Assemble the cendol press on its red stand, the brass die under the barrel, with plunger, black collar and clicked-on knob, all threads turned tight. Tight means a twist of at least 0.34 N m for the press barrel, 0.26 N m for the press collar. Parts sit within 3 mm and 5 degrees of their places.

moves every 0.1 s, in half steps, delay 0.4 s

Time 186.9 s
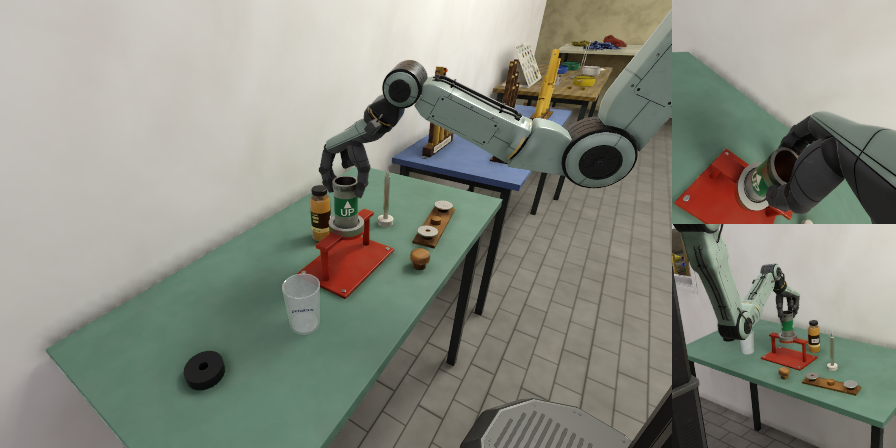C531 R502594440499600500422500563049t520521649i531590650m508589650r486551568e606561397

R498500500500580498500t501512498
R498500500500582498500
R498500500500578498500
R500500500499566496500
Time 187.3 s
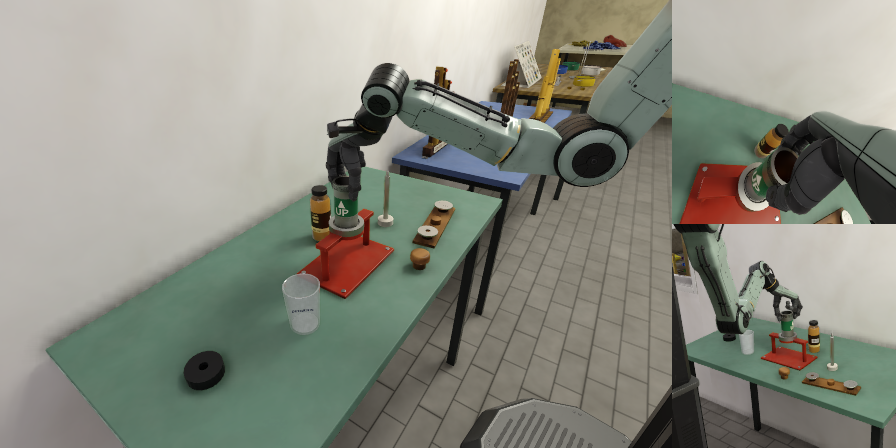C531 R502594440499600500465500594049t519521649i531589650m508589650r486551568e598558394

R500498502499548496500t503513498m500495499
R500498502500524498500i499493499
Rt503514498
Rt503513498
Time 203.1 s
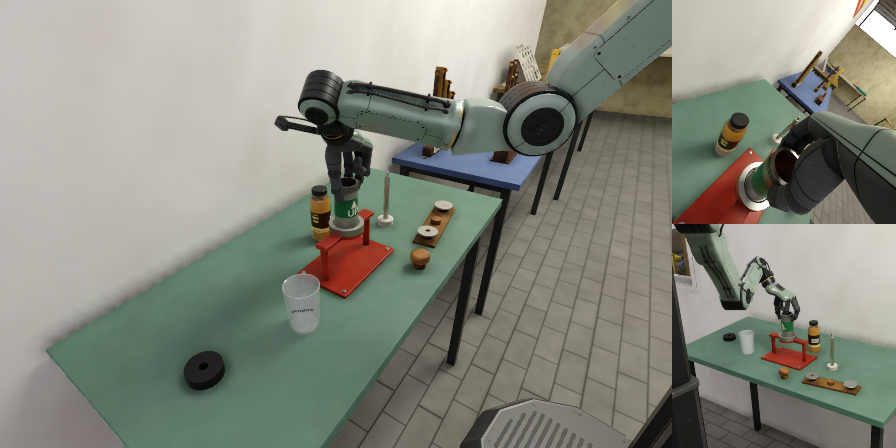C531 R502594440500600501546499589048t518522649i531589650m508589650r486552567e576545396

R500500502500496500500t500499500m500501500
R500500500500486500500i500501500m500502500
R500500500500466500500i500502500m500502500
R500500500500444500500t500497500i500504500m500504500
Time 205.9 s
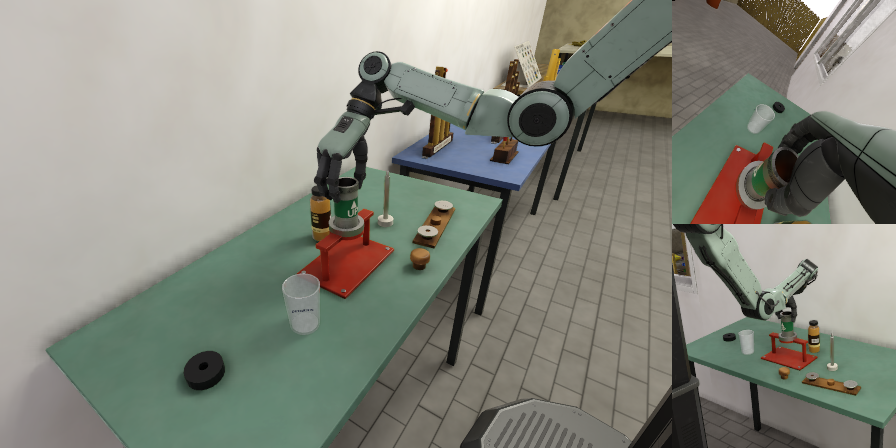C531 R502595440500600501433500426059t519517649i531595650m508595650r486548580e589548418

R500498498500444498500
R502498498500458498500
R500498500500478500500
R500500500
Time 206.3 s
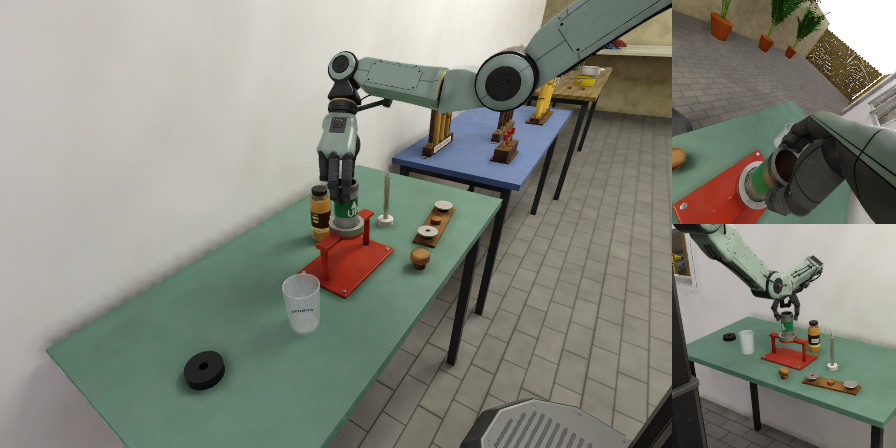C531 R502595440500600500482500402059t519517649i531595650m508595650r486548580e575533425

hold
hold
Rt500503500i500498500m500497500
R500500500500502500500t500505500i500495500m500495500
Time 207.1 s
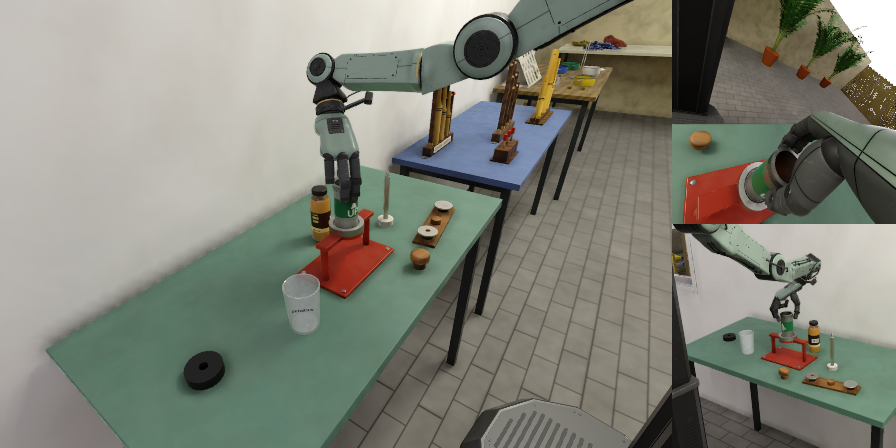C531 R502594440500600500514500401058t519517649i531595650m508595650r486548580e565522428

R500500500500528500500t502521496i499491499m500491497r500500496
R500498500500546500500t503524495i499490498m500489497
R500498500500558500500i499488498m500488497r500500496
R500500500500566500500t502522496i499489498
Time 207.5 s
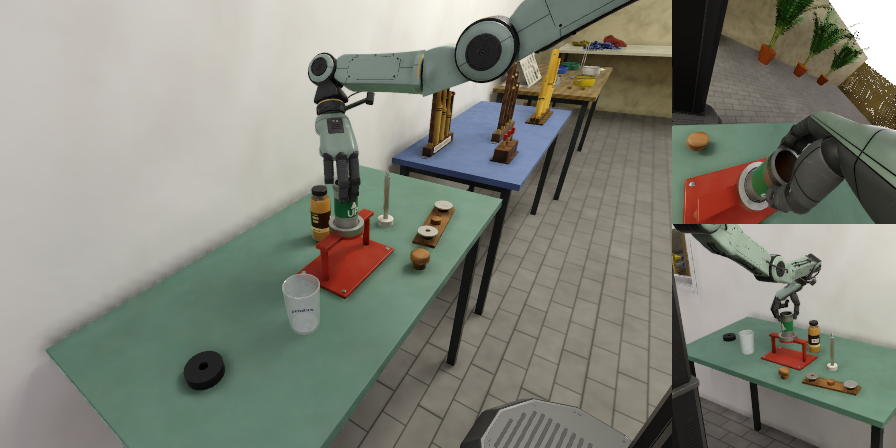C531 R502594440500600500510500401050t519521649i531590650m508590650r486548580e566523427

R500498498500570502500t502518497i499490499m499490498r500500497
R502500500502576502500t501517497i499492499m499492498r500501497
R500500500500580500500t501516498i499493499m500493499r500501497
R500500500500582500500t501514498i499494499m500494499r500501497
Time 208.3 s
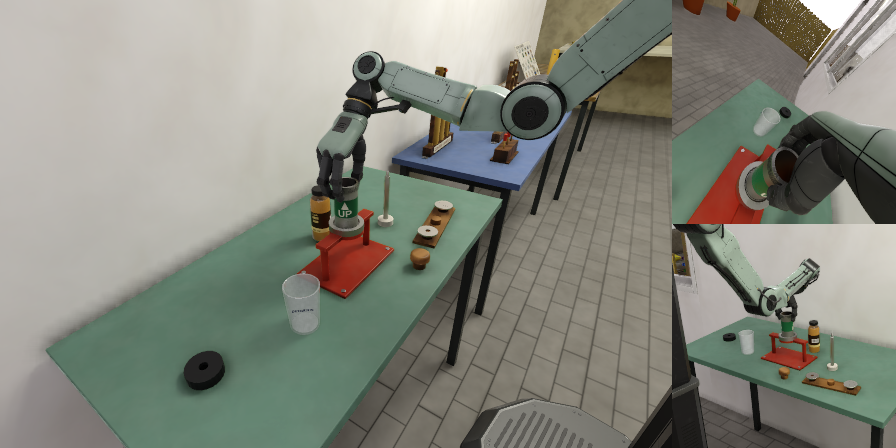C531 R502595440500600500429500429048t519522648i531589650m508589649r486549571e590548418

R500500500502568500500t501508499
R500500500502566500500t501507499i499497499m500497499
R500500500500566500500t501508499
R500500500500566500500t501510498i499496499m500496499
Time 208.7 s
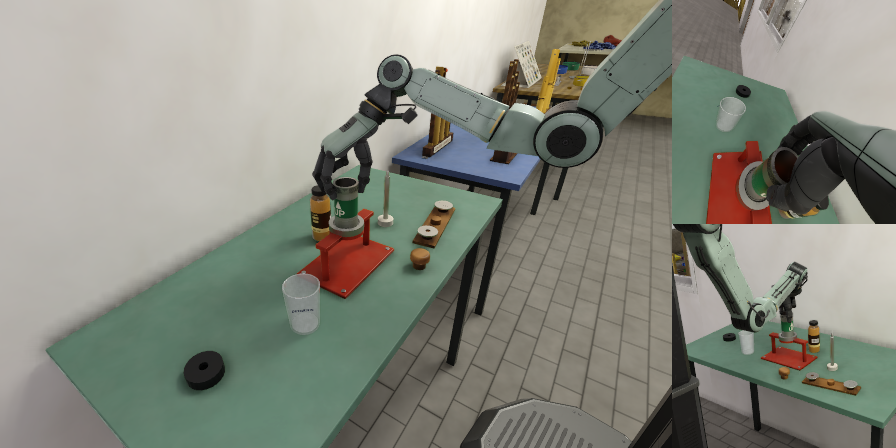C531 R502595440500600499402500481048t519522649i531589650m508589650r486550568e602557408

R500500500502566500500t501512498i499495499m500495499
R500500500502566500500t501513498i499494499m500494499
R498500500500568500500t501515498m500493499
R500500502500568498500i499494499
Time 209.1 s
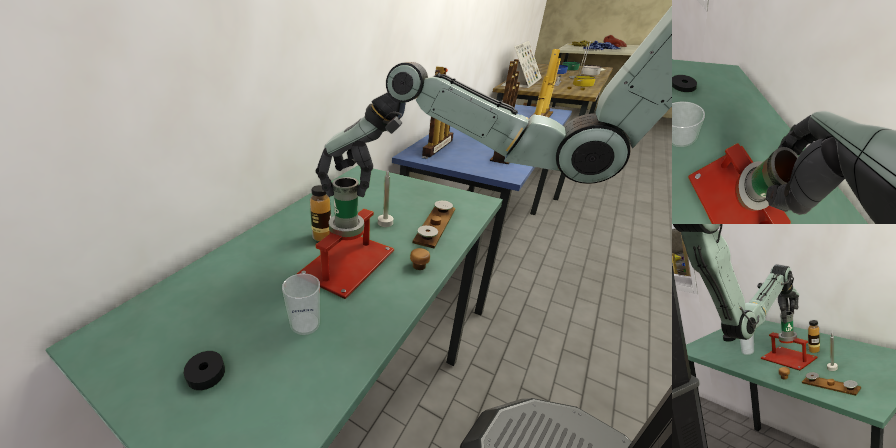C531 R502595440500600499405500532049t519521649i531590650m508589650r486552568e607561400

R500500502500570498500t507514498
R500500500500574498500t509512499m499494499
R498498498500578498500t512510500i499496500m499496499
R493498497500582498500t513508500i499496500m499498499
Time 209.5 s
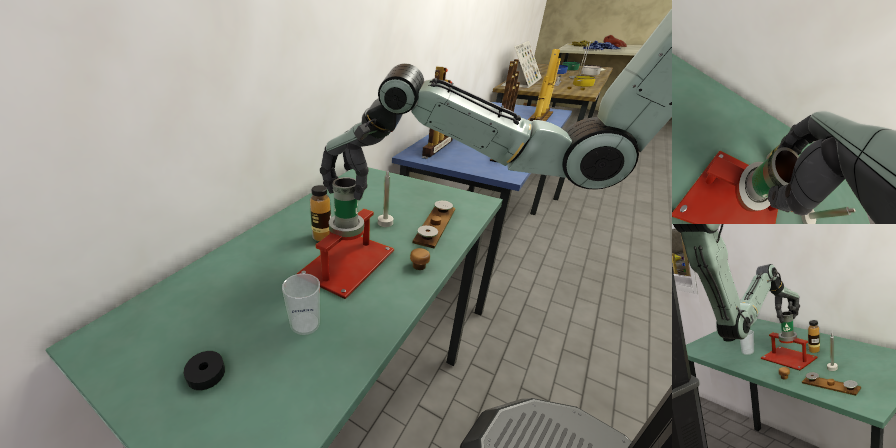C531 R502595440499600500432500574048t515522648i531589649m509589650r486552568e605561396

R489498496500584500500t511506500i499498500m500501500
R494500499500580498500t508505500m500501500r500499501
R498500502499566496500r500499502
R502498502500546498500t506507500m500495499
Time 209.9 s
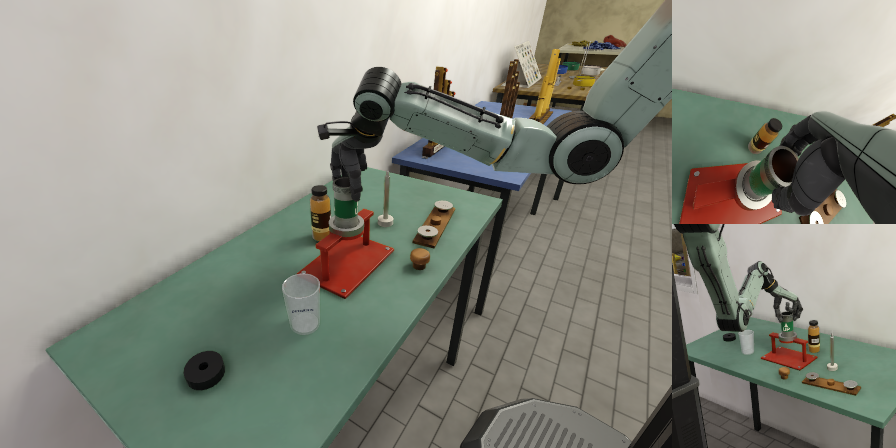C531 R503595441500600499481500598045t512523648i531589649m508586650r486552568e595557394

R502498502500522498500t504510499i499496500m500494499
Rt504511499r500500499
hold
R500500500498502500500t504509499i499497499m499497499r500501498
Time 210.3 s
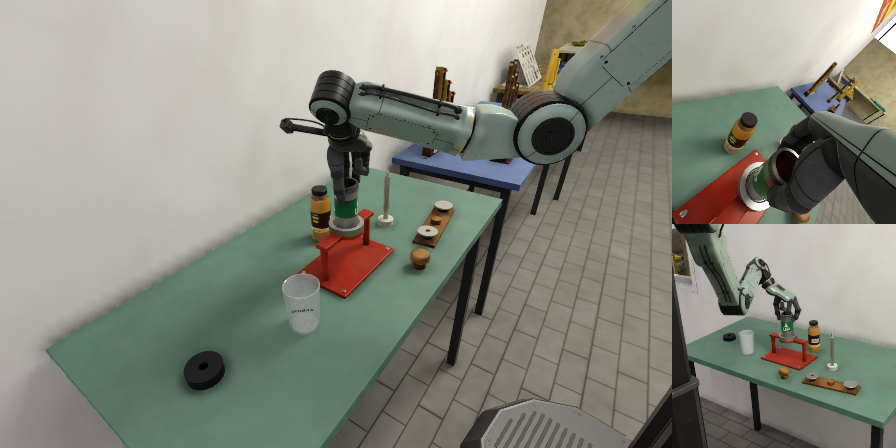C531 R501595440500600500536500593050t519521649i531589650m508590650r486551569e579547395

Rt504508499i499498499
Rt504507499m500498499r500500501
R502498500500500500500t503504500i500499500r500499501
Rt500501500m500499500
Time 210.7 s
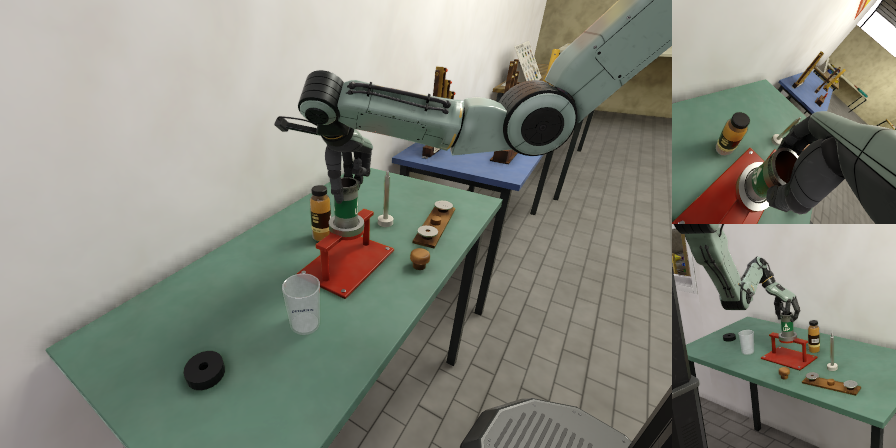C531 R502595440500600501545499590049t519521649i531589650m508589650r486551569e576545396

R500500502500498500500t500499500i500500501m500500501r500500499
Ri500501500m500501500
R502500500500490500500t500499500
R500500500500472500500i500502500m500502500
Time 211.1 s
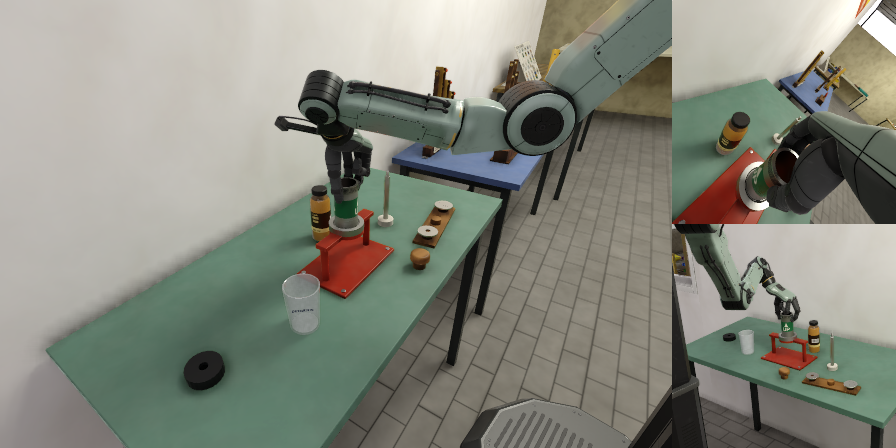C531 R502595440500600500545500590049t519521649i531589650m508589650r486551569e576545396

R500500500500454500500t500496500i500504500m500505500
R502500500498438500500t501497500i500505500m500505500r500498505
R502500500498428500500t501498500r500497507
R502500500500424502500t501500500r500497508
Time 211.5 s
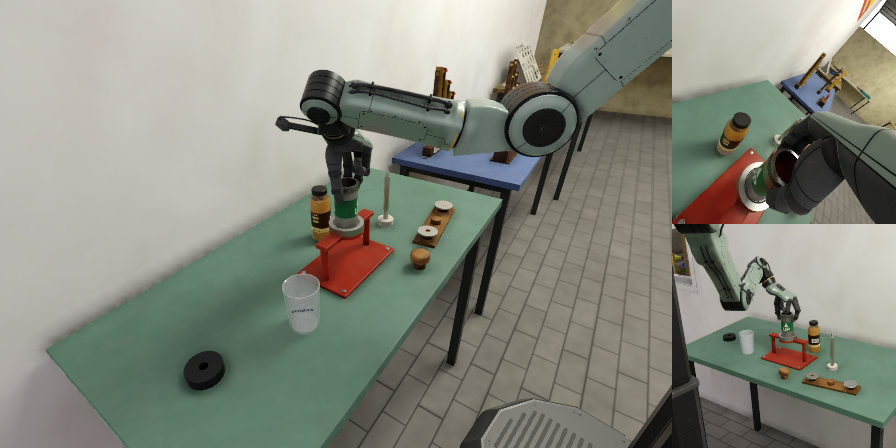C531 R502595440500600500541500591052t518519649i531590650m508590650r486551568e578546396

R500500500500422502500t500501500r500499507
R500500500500424502500
R500500500500430502500r500501503
R500500500500444502500
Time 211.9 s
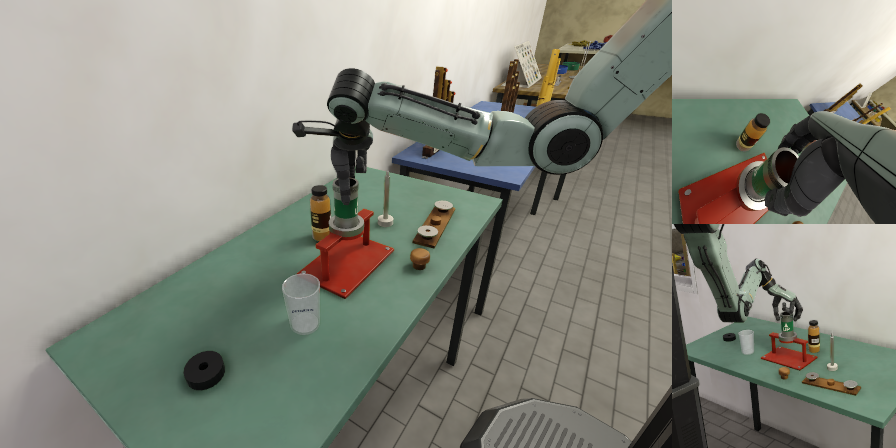C531 R502595440501600499498501600060t519516649i531595650m508595650r486549572e589554394

R498500502500458502500r500500501
R498500500498478500500
R500500500498494500500
hold
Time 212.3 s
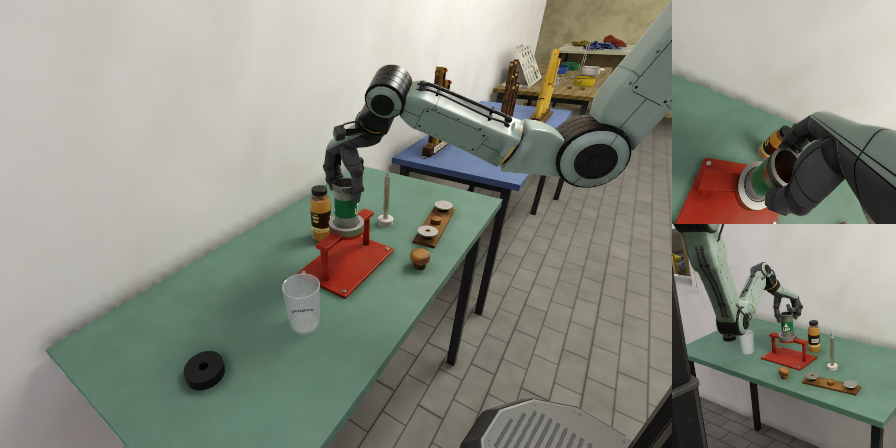C531 R502595440501600500444500583060t519517649i531596650m508595650r486548579e602560395

hold
R500500500500502500500t500502500i500498500m500497500
R500500500500504500500t500505500i500495500m500494500
R500500500500504500500
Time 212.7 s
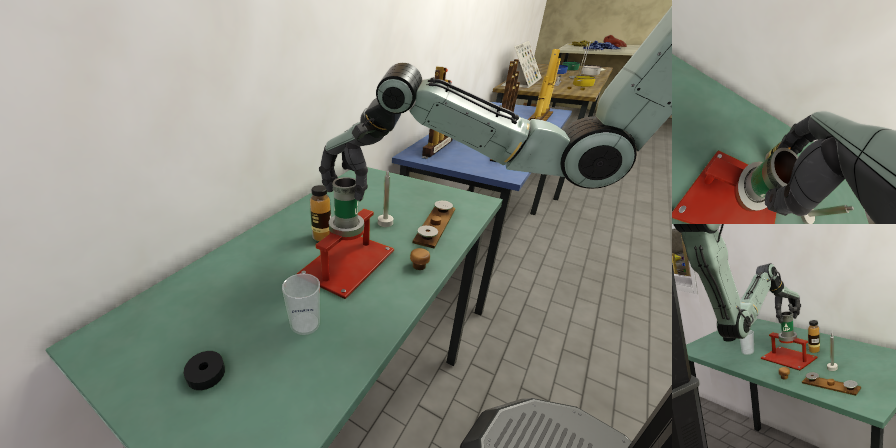C531 R502595440500600500429500570060t519517649i531596650m508595650r486548580e605560396

R500500500500504500500t500505500i500495500m500496500
R500500500500506500500t500503499i500499500m500499499
R500500500500510500500t501511498i499496499m500496498r500500498
R498500500500522500500t502520496i499492498m500491497r500500496
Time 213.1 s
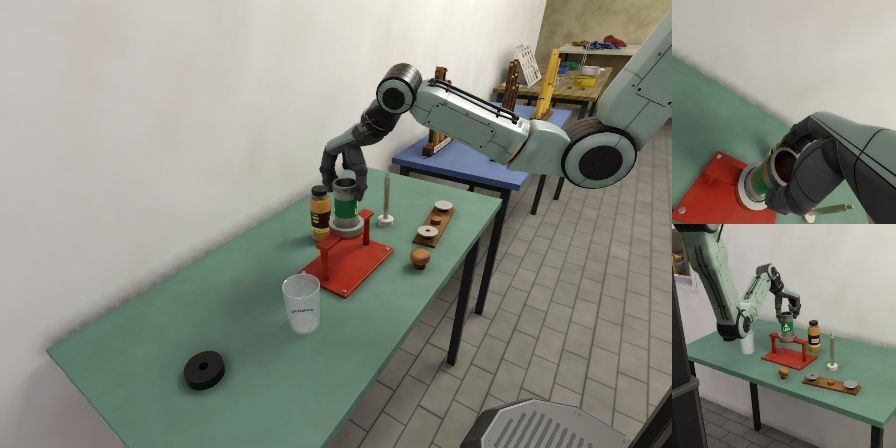C531 R502595440500600500430500571056t519518649i531594650m508593650r486548580e605560396

R498500500500540500500t503523495i499490498m500490497
R500498500500558500500t505522496i499489499m500489498r500500496
R500498502500570500500t508520497i498491499r500500497
R498498500500578500500t512517498i498492499m499490498r500500497
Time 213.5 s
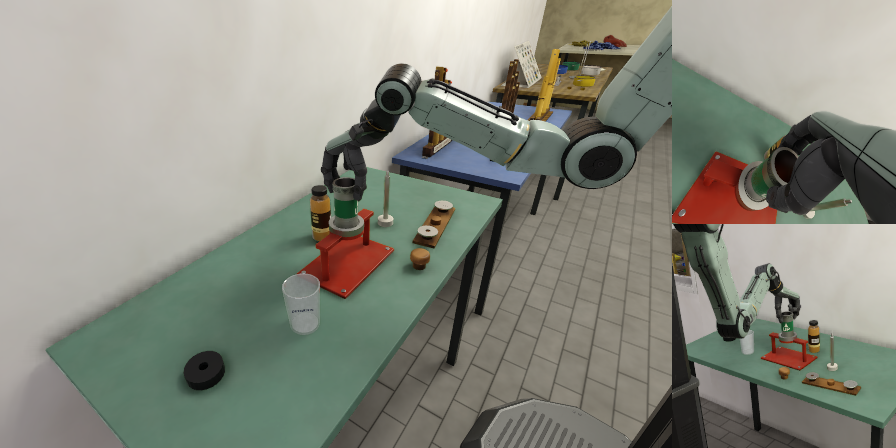C531 R502595440500600500434500575050t518521649i531590650m508590650r486548579e604560396

R498498500500582498500t515513499i498495499m499494499r500501497
R496498499500580498500t516509500i498497499m499497499r500501497
R491496498502576498500t514506501i498498500m499500500r500501497
R492496500502562498500t511504501i498498500m499500500r500501497
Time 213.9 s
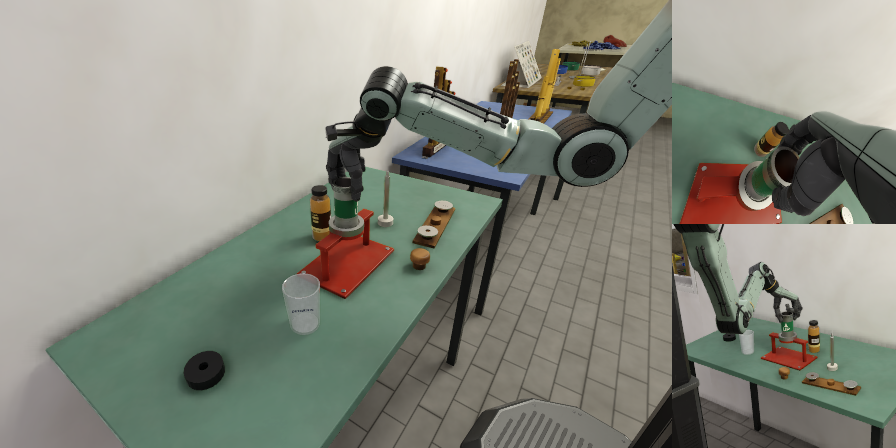C531 R502595440499600499467500594046t510523648i532588650m509588649r486548574e598558394

R493498504500548498500t509504500i499498500r500501499
R498498502498528498500m501498499r500501501
Rm501497499r500500502
R502498500500502500500t503508499i500497499m501495499r500500501
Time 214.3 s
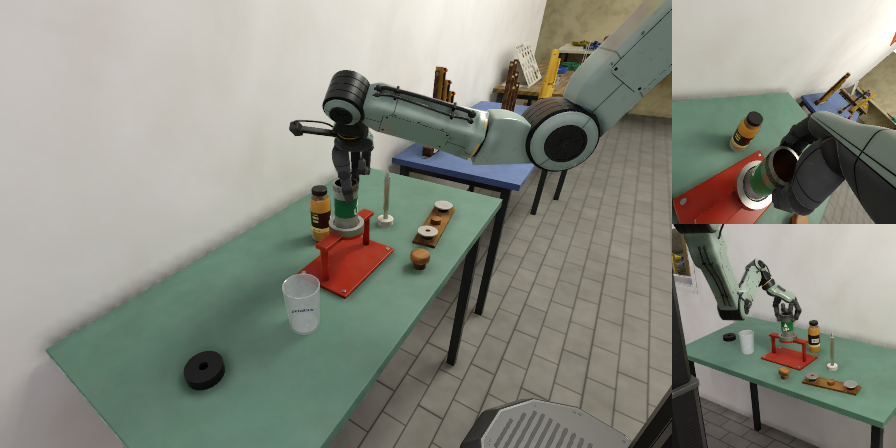C531 R503595440499600500524500597047t513522648i531590650m508587649r486549571e584550394

R502498500t503512498i499496499m500494498r500500499
R500498500500502500500t502511499m500495499
R500498502500500500500t501504500i500499500m500498500r500500499
Rt500499500i500501500m500501500r500500501
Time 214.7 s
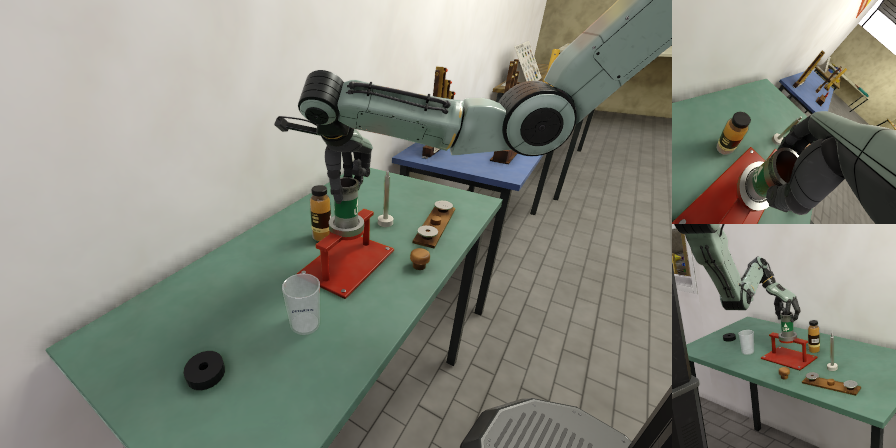C531 R502595440500600500544500590049t519521649i530589650m508590650r486550570e576545396

R502498500500498500500t500499500
R500500500500494500500t500499500i500501500m500502500
R500500500500482500500t500499500i500502500
R500500500500468500500t500497500i500503500m500503500
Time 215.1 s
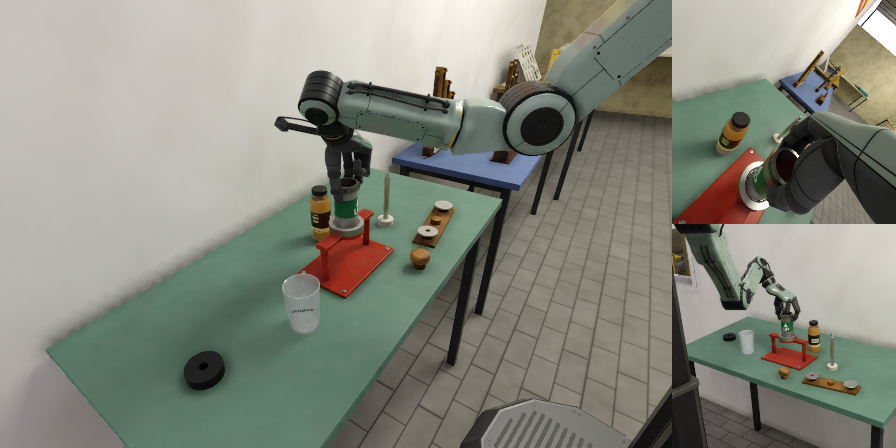C531 R502595440500600500544500590049t519521649i530589650m508589650r486550570e576545396

R502500500500454500500t500496500i500504500m500504500
R502500500500444500500t500497500r500499501
R502500502500450500500t500499500i500502500r500499505
R500500502500462502500t500501500r500499506
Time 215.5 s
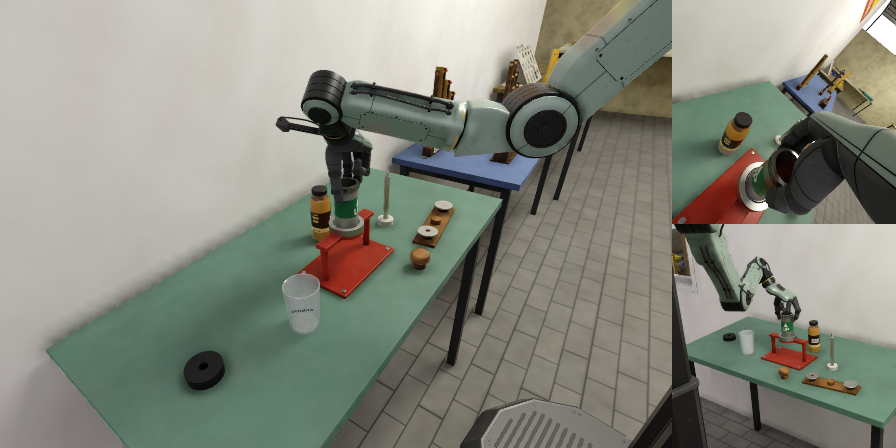C531 R502595440500600500538500592053t519519649i531591650m508591650r486550571e578546395

R500500500500480502500r500499506
Rr500499504
hold
R500500500500500500500r500500502
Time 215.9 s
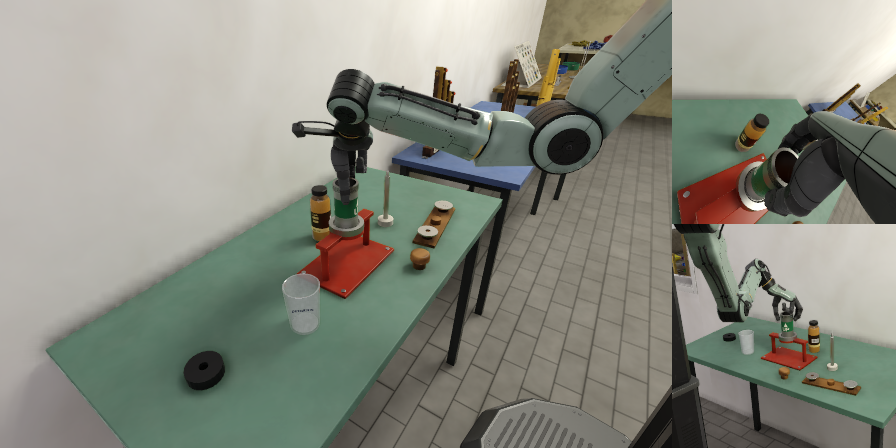C531 R502595440501600500502500600060t519516649i531594650m508595650r486550572e588553394

R500500500
Rt500502500i500499500m500498500
Rt500505500i500495500m500495500
Rt500509500i500492500m500492500
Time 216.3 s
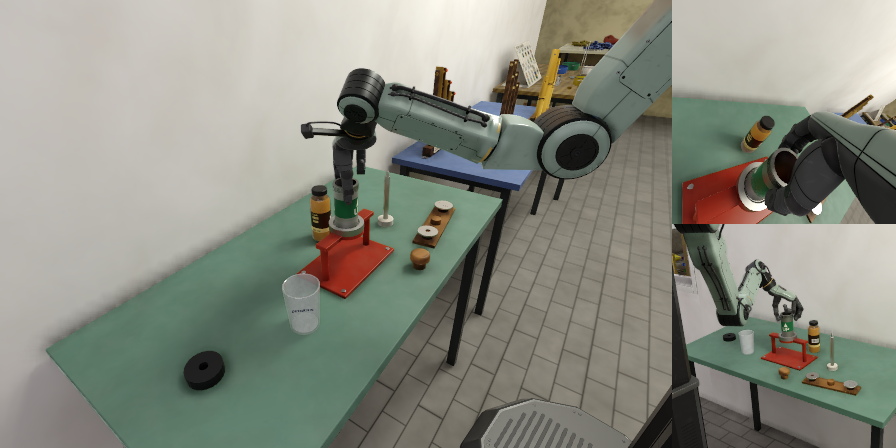C531 R502595440500600500493500600059t519517649i531595650m508595650r486548579e591555394

R500500500500502500500t500501500i500490500
Rt500499500i500496500m500495500
Rt501513498i499496499m500494498r500500499
R500500500498502500500t502530494i499490498m499489496r500500496
R500500498500504500500t504543488i498483496m499483494
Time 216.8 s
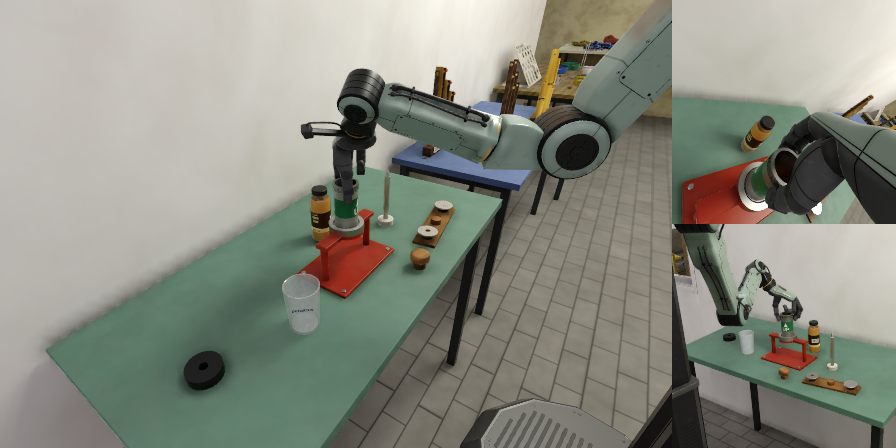C531 R502595440500600500493500600052t519519649i531590650m508590650r486549580e591555394

R500500500500506500500t504540488r500500496
R500498500500514500500t504541488i498480496m500480494r500500497
R500498502500522500500t505540488i498480495r500500497
R500498502500526500500r500501497
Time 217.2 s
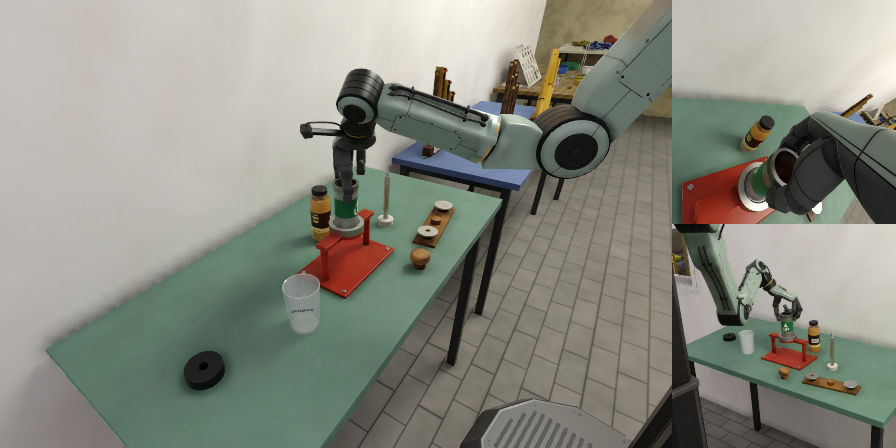C531 R502595440500600500494500600048t519520649i531588650m508588650r486549579e591555394

R502498502498528498500t509539488i497482495m499480493r500501497
R504498501498528498500t511537490i497484496m498481494r500501497
R504498501500526500500t514535491i497485497m498481494r500501497
R506498501500518500500t516534491i497486497m498482494r500501497
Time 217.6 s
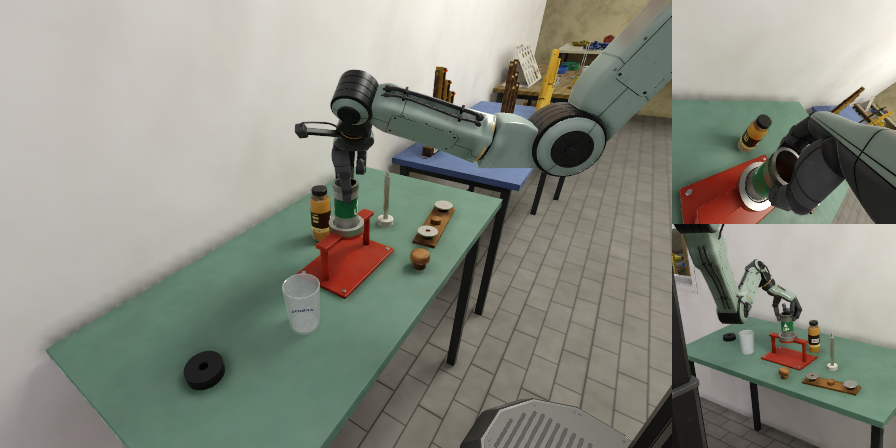C531 R502595440500600500504500600046t516522648i532587650m509588650r486549574e588553394

Rt517533492
R504498501t517531493i496487497m499483495r500501498
Rt518531493m499484495r500501499
Rt515525495i497490498m499487496
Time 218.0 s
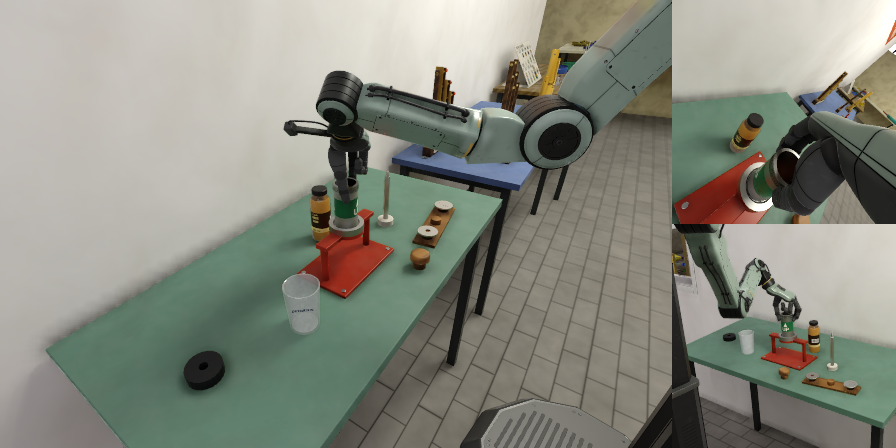C531 R501595440500600501522499598045t511523648i532586649m509589650r486550570e583550394

R504498501498504498500t505509499i499496499m499495499
Rt499500500i501500500m499500500r500499501
R504498501498502500500t499500500m500501500
R502498500500500500500t499500500i500501500
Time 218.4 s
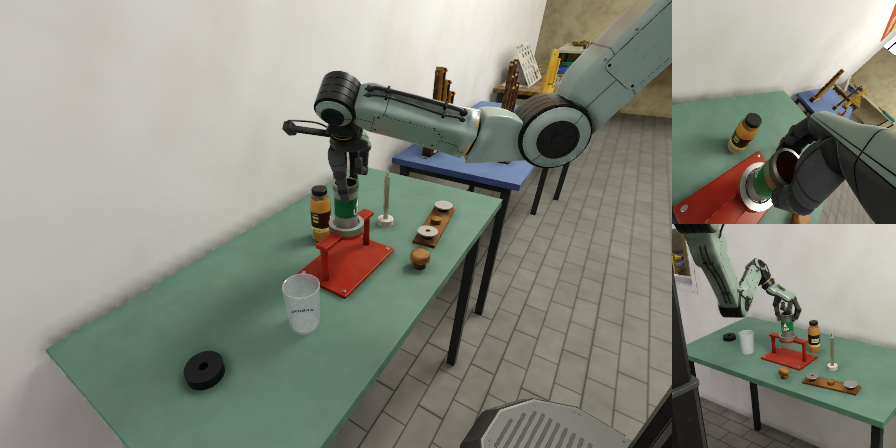C531 R501595440500600501524499597046t512523648i532586650m509589650r486551567e583550394

R502500500t500500499i499501500m500501500
R502500500500498500500t500499500i499503500m500503500
Rt502495500i499507500m500506500r500499503
R500496500498498500500t506492500i498511500m500508500r500499506
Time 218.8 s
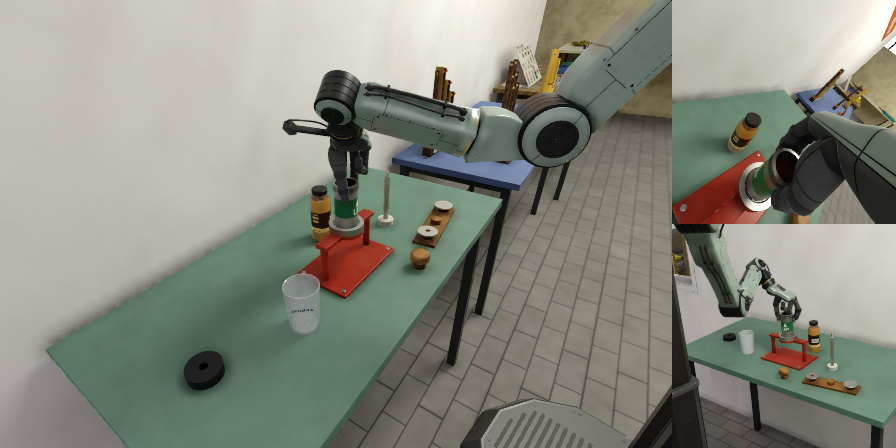C531 R502595440500600500523500597049t511520648i534587650m508589650r486551568e583550395

R500476500t506492500i498511500m500510499r500499507
R500456500500498502500t505495500i499506500m500506499r500499507
R502448500504498511500t503499501m500502500r500499505
R506450499511500522500r500499504
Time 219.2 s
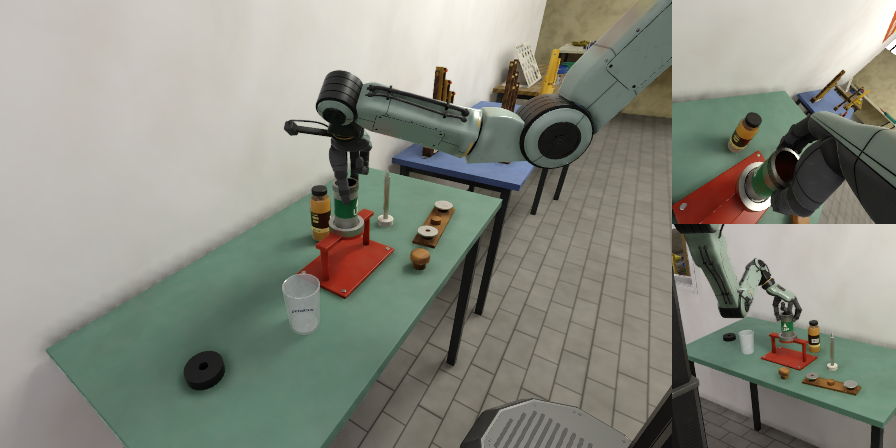C531 R502595440500600500522500598054t512518648i533591650m508593650r486550569e583550395

R506458499511500522500t501501500r500500502
R504468497507500517500
R502482498504500509500
R500494500501500506500
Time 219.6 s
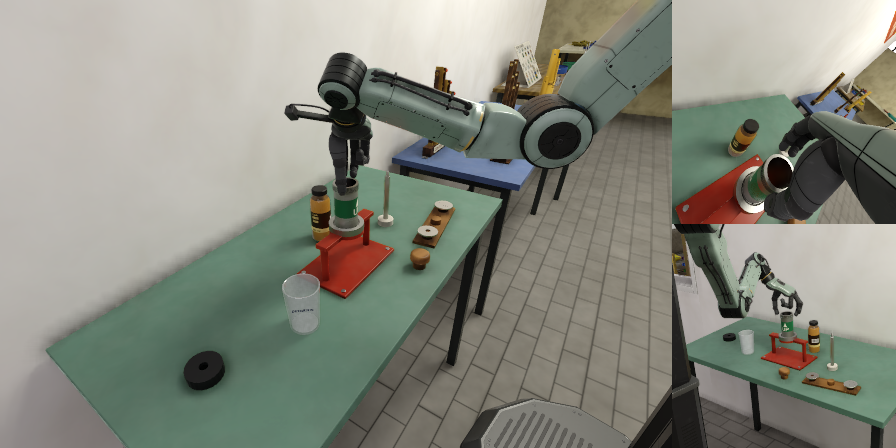C531 R502587440496600501521500598071t518511648i531601650m508601650r486549577e584551394

R498498500
hold
hold
R502500500
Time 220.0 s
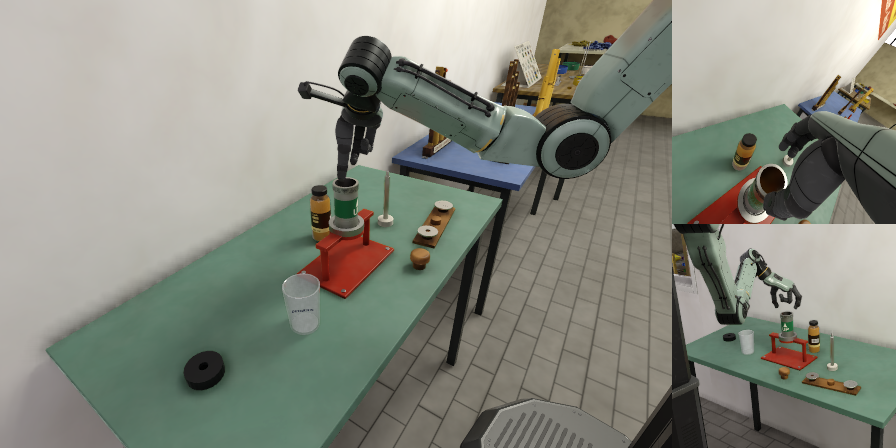C531 R502580440483598507521497598070t519512648i531601650m508601650r486548579e590554393

hold
hold
hold
Rt500498501i498503501m499496498
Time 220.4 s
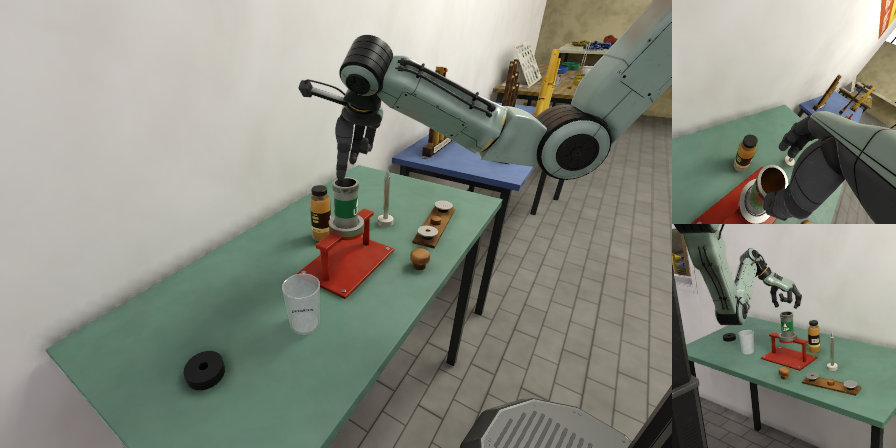C531 R502579440482598507521497598070t519512648i531601650m508601650r486548579e590554393

Rt500491501i495511501m498475488
Rt500482500i493517500m498458466
Rt500479499i491516499m500459448
Rt501484498i493514497
Ri497507498m501493474
Ri498503499m501498492
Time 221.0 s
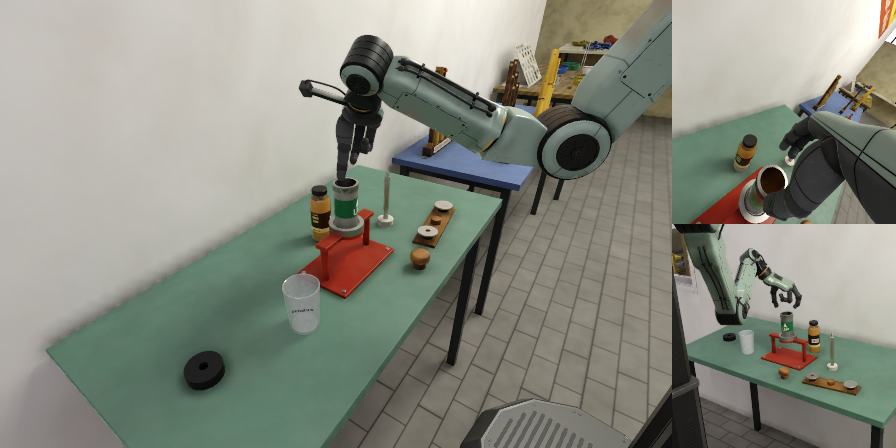C531 R502579440482598507521497598071t519509649i529605651m507593647r486548579e590554393

Rt500499500m501500495
hold
Rm500501498
R500500502t500505501i500499500
